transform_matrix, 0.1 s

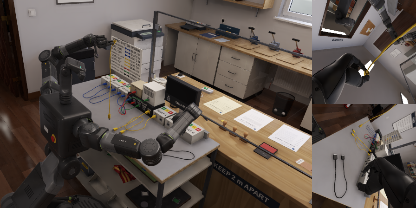R 506 -397 1073, 34 0 -94, 0 100 0, 20, tips 15 22 124, 15 72 125, 6 43 74, -10 40 66, -22 39 60. L 404 140 1438, 59 -75 29, 79 61 -3, 3, tips 17 -34 124, 17 -59 125, 7 -45 62, -10 -43 56, -22 -41 50. Base. Camera -497 -1205 1941, 61 62 -49, 75 -66 9
right matrix: -0.940 0.002 0.342 0.506 0.002 1.000 0.000 -0.397 -0.342 0.001 -0.940 1.073; gripper: 0.020; thumb: 0.015 0.022 0.124; index: 0.015 0.072 0.125; middle: 0.006 0.043 0.074; ring: -0.010 0.040 0.066; little: -0.022 0.039 0.060
left matrix: 0.151 0.793 0.590 0.404 -0.250 0.608 -0.754 0.140 -0.956 -0.033 0.290 1.438; gripper: 0.003; thumb: 0.017 -0.034 0.124; index: 0.017 -0.059 0.125; middle: 0.007 -0.045 0.062; ring: -0.010 -0.043 0.056; little: -0.022 -0.041 0.050
base: 0.000 0.000 0.000

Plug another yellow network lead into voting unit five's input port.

right matrix: -0.940 0.002 0.342 0.505 0.002 1.000 0.000 -0.397 -0.342 0.000 -0.940 1.073; index: 0.015 0.071 0.125; little: -0.021 0.039 0.059
left gripper: 0.000; thumb: 0.019 -0.055 0.117; index: 0.020 -0.039 0.116; little: -0.021 -0.042 0.051
